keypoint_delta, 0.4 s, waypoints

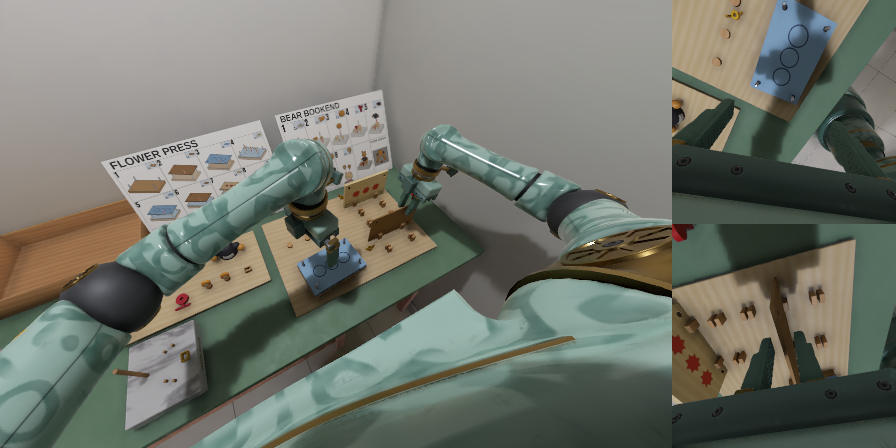R 211 505 455, -14 99 -6, 45 1 -89, 24. L -49 417 268, 0 100 0, 68 0 -74, 110. Base. Camera 1441, 0 79 61, 100 0 0

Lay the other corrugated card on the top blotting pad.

R500500500511499480489499522 B500500500
